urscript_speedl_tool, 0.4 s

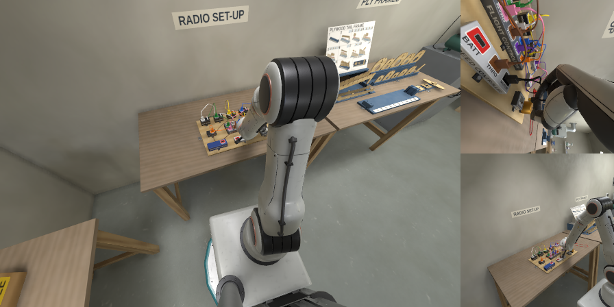R 213 644 669, 70 67 25, -22 -13 97, 0, tips 23 54 155, 26 79 158, 9 64 89, -14 61 80, -31 60 72. Base. Camera 715, 0 81 58, 100 0 0

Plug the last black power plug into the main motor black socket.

speedl(in_tool([0.010, -0.007, 0.012, 0.00, 0.00, 0.00]), a=5)
rq_move(254)
set_thumb([0.000, 0.000, 0.000])
set_index([0.000, 0.000, 0.000])
set_middle([0.000, 0.000, 0.000])
set_ring([0.000, 0.000, 0.000])
set_little([0.000, 0.000, 0.000])
set_base([0.000, 0.000, 0.000])
